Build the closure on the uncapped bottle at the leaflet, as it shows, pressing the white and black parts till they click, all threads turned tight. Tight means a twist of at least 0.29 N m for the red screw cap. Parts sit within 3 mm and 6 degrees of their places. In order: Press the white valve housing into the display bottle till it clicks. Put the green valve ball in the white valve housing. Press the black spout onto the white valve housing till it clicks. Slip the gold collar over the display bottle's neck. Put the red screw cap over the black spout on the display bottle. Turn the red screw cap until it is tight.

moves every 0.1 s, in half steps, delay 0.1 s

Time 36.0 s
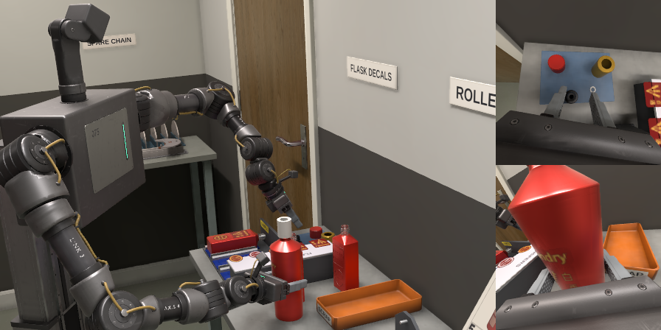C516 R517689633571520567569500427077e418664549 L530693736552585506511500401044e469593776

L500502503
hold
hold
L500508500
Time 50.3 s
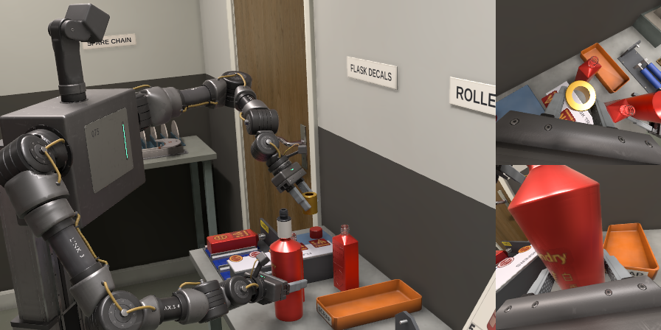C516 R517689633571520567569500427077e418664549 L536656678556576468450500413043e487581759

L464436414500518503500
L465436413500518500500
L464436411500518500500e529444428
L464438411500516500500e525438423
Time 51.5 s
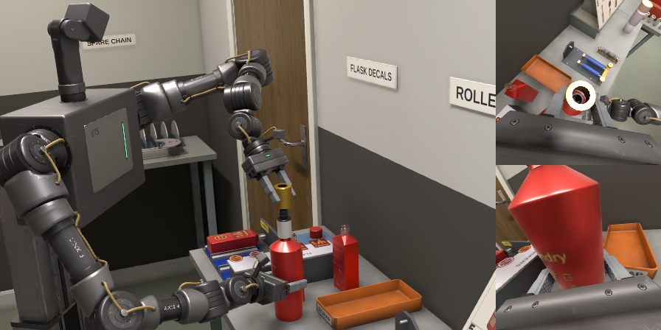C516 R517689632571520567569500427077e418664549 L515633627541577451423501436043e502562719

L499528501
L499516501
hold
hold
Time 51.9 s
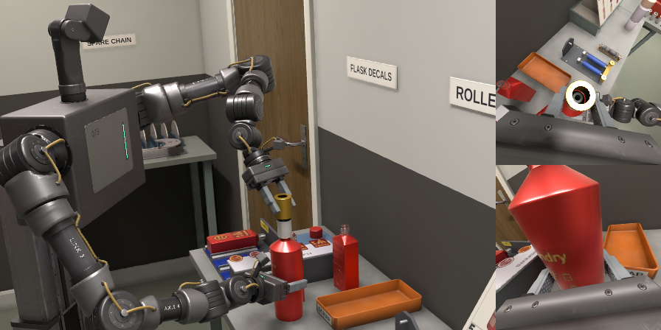C516 R518689633571520567569500427077e418664549 L515639627541577451423500436043e503566718

hold
L500500500
L501502499
L501506499
L500508500
L499510501
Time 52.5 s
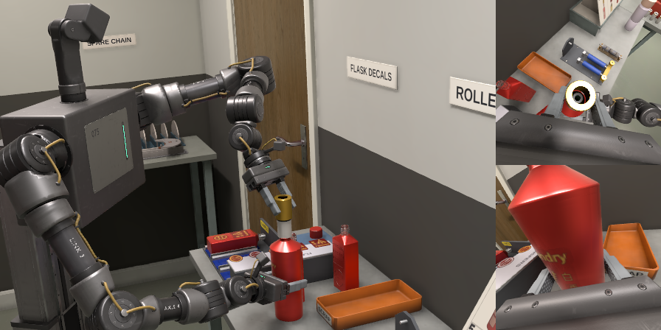C516 R517689633571520567569500427077e418664549 L515640627541577451423500436043e503567718

L499512501
L500512500
L500512500
L500512500
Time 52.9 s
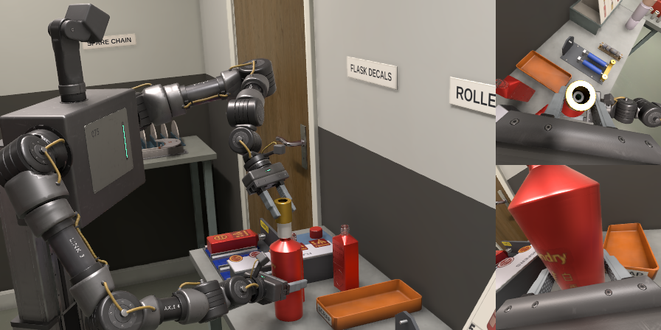C516 R517689633571520567569500427077e418664549 L515642627541577451423500436043e504569718

L500512500
L500510500
L500510500
L500512500
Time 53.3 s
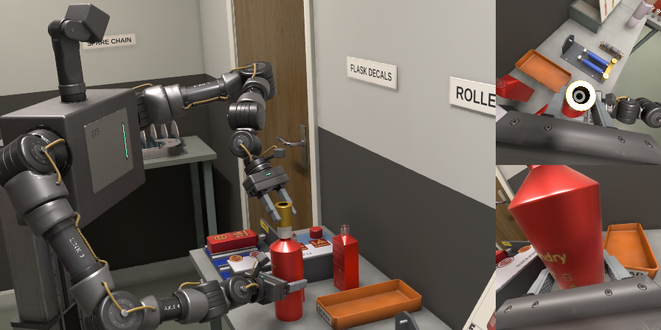C516 R517689633571520567569500427077e418664549 L515645627541577451423500436043e504571718

L500512500
L500512500
L499510501
L499510501
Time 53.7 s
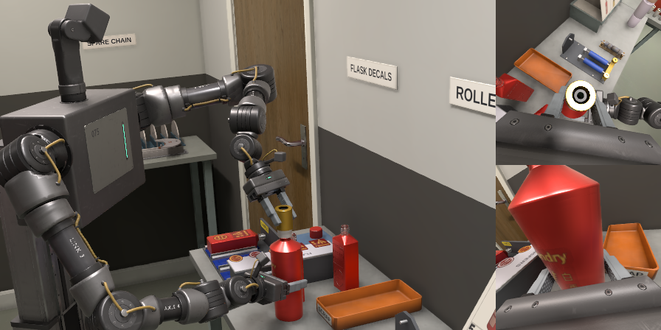C516 R517689633571520567569500427077e418664549 L515647627541577451423500436043e504573718

L499510499
L500512500
L500512500
L500512500
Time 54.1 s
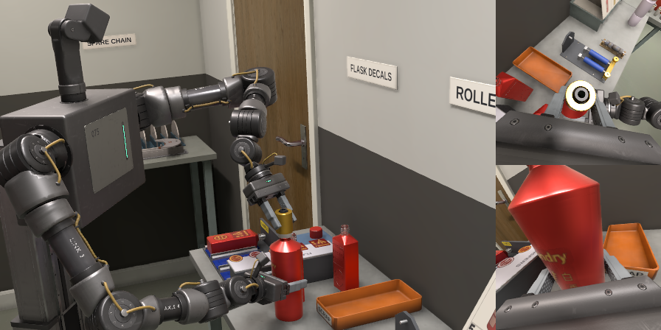C516 R517689633571520567569500427077e418664549 L515650627541577451423500436043e504575718

L500512500
L500510500
L500510500
L500508500500500500517
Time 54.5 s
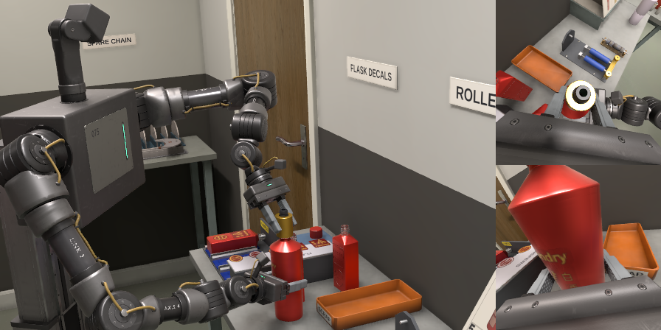C516 R517689633571520567569500427077e418664549 L515652627541577451423500436043e505577718

L499506501
hold
hold
hold
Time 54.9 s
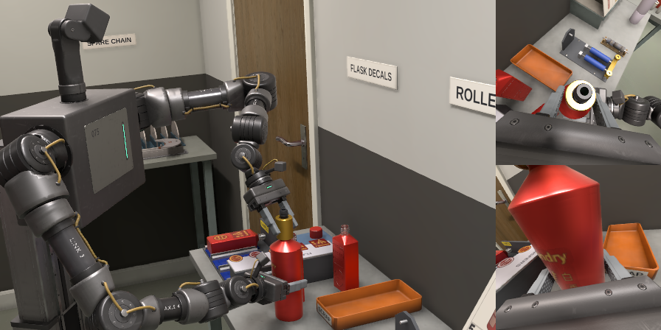C516 R517689633571520567569500427077e418664549 L515653627541577451423500436059e505578718

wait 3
L494494506499496501500
L489486514499490504500
L481476531499482507500
L475470548499476510505
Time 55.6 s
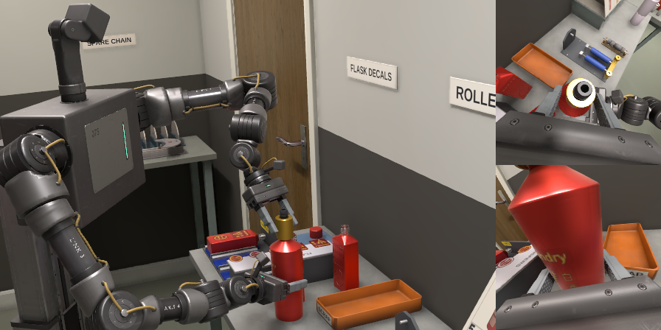C516 R518689633571520567569500427077e418664549 L514652629542577451425499434060e504577718

L481476565499470513500e490452519
L492488579499464516500e488462533
L504502590497462517500e484478551
L512512596499464516500e481496565
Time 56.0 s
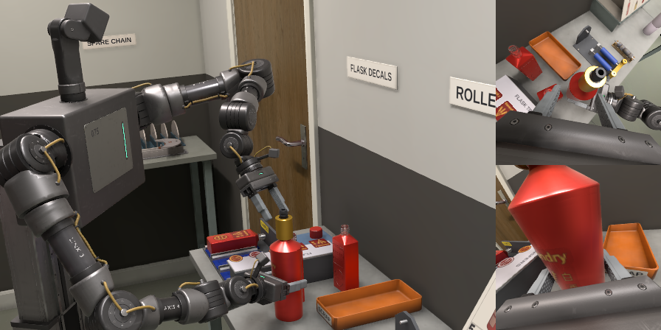C516 R517689632571520567569500427077e418664549 L510647641544580459441492420065e503569722

L515518596499464516500e478502571
L517518595497464514500e474504572
L515516593497464514500
L515516593499464516500
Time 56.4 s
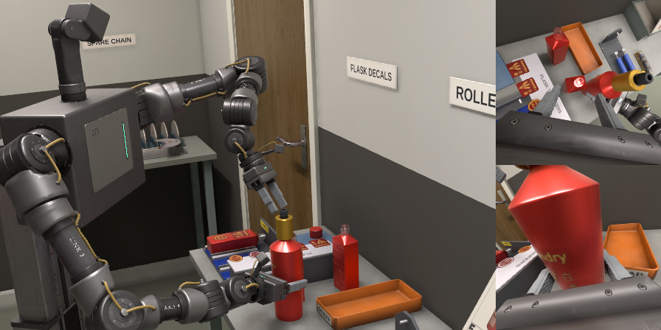C516 R518689633571520567569500427077e418664549 L513651661544584469465485408065e498568737

L517520592499464516500
L518524593499464516500
L519526589499464516500
L522528589499464516500e464512554
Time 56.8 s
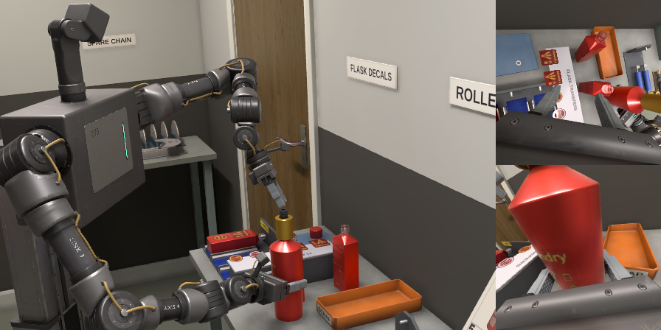C516 R517689633571520567569500427077e418664549 L516655680542588479492481402065e490571752

L522530586497464514500
L524532585497464514500
L525538583499462516500
L528542580499462516500
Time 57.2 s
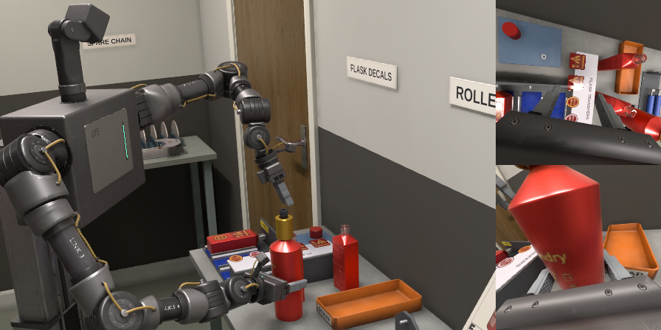C516 R517689633571520567569500427077e418664549 L521661698536592487519479404065e483575763

L529542576497464514500
L531544575497464514500e493516510
L532548573499464516500e500510500
L535550570500464514500
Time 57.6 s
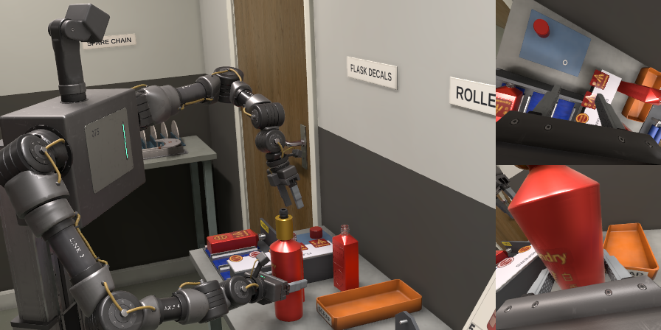C516 R517689633571520567569500427077e418664549 L527670715528596494546481413065e479579767

L535552570499464513500
L535550567497464514500
L533552569497464514500
L535552567497464514500
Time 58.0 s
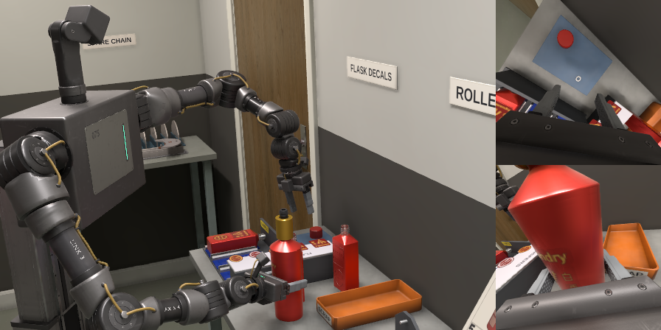C516 R518689633571520567569500427077e418665549 L534681730518598499569487429065e481583766

L533554569499464516500
L533550566500466514500
L530546563499466513500
L528542558499470510500
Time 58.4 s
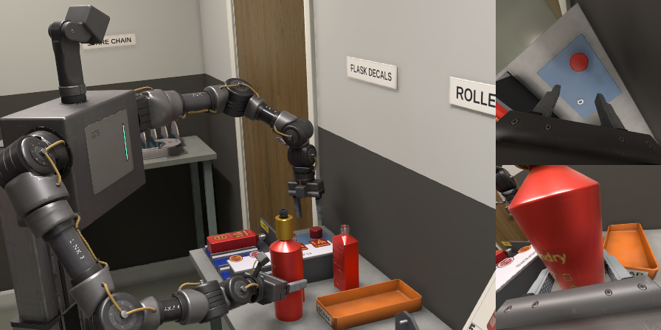C516 R517689633571520567569500427077e418665549 L541692744507600500586494449065e486590759

L520530542500478508500
L514518525500486506500
L507506510
L501502504
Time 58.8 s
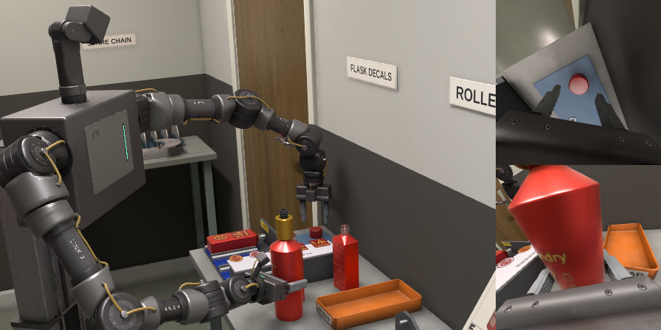C516 R518689633571520567569500427077e418665549 L546699753500600499593500464065e492597751

hold
hold
L500512500
L500524500
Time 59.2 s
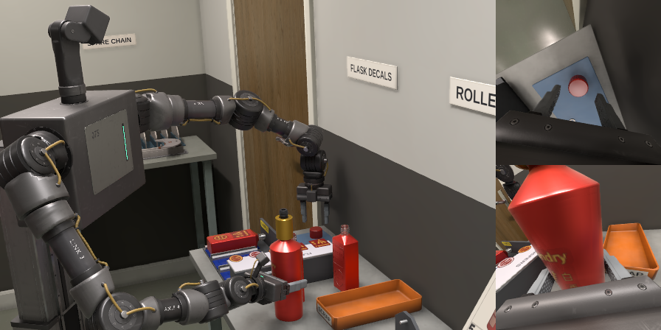C516 R517689633571520567569500427077e418665549 L546699753500600500594500465065e492598750

L499538499
L499544499
L500540500
L500530500
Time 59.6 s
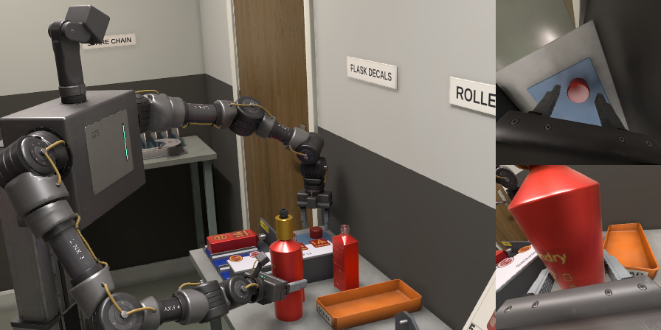C516 R517689633571520567569500427077e418665549 L545706753500600500594500465065e493603747

L500516500
hold
hold
L500500500501500499471
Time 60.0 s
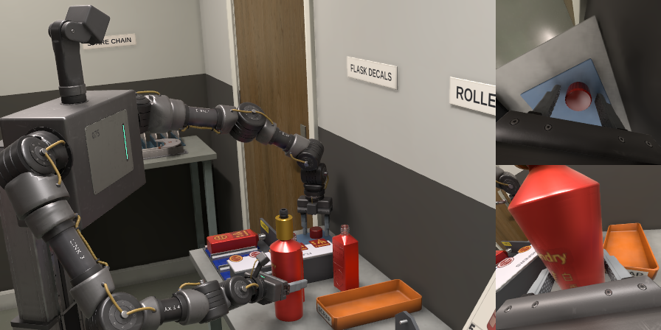C516 R518689633571520567569500427077e418665549 L546710753500600500594500465065e493607745

hold
hold
L499498499
hold
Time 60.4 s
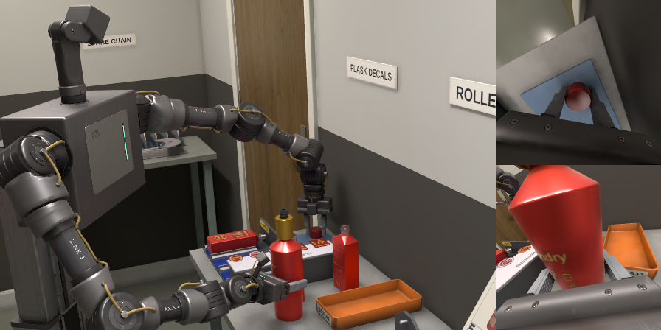C516 R517689633571520567569500427077e418665549 L546710753500600500594500465043e493607745

hold
L500500500500500500492
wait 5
L500488500500496500500
L500472500500492500500
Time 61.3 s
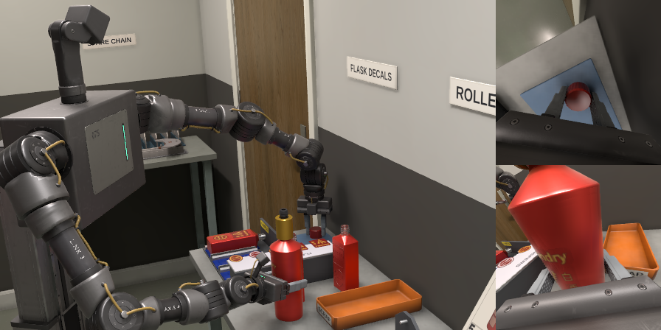C516 R517689633571520567569500427077e418665549 L545710753500600500594500465042e493606746

L499446496500486500500
L497426486499480501500
L492414465499472501500
L488414444500468503500
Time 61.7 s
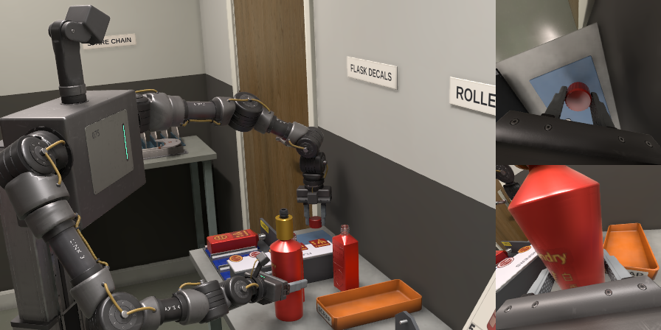C516 R518689633571520567569500427077e418665549 L545698751501600500597499476042e491599751

L485426421501468501500
L483440408500470500500e499466504
L480450403500470500500e506472494
L480452403499472501500e513476484
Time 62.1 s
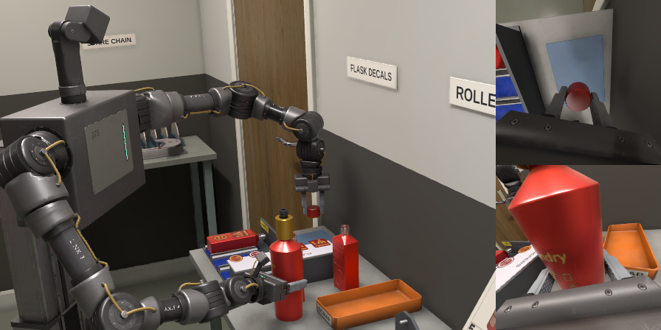C516 R517689633571520567569500427077e418665549 L542683735501600500600499499042e490590755

L480452400499472501500e517470474
L482450398499472501500e521458464
L482452401499470501500e524454456
L480452400499470501500e523458453
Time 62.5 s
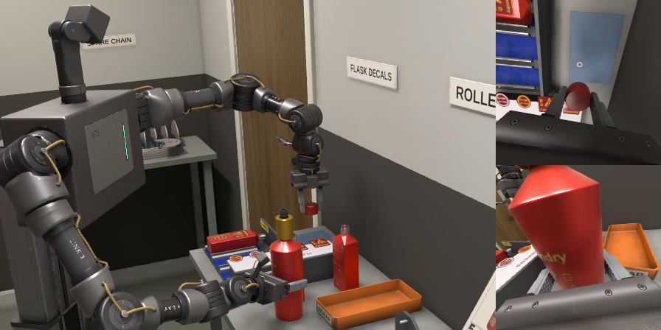C516 R518689633571520567569500427077e418665549 L538674715501600500598500519042e493583750

L480450400500470500500e525454443
L480454403501472501500e523454439
L480450400500472500500e520454436
L480450400499470501500e518450430
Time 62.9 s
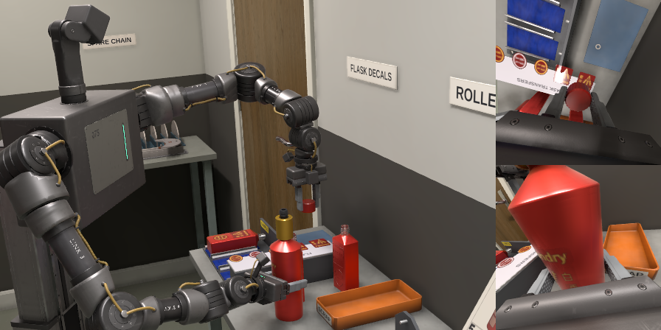C516 R518689633571520567569500427077e418665549 L534663694500600500592500539042e498574739

L480452403499470501500e515456431
L480452403500472500500e513464429
L482452401500472500500e509458422
L482452401499472501500e505458421
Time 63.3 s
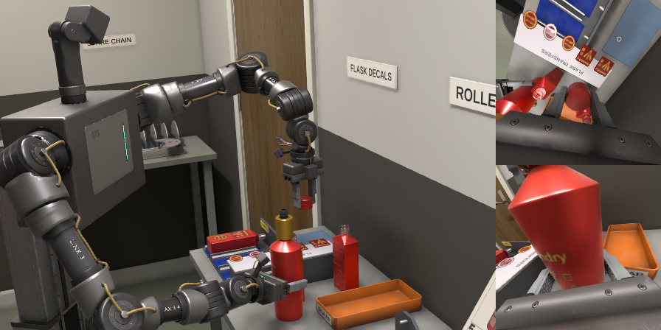C516 R517689633571520567569500427077e418665549 L530653673500600500582500557042e501565725

L482452398500472500500e502464418
L480452400500474500500e496460415
L482456401500474500500e492460414
L480456400500472500500
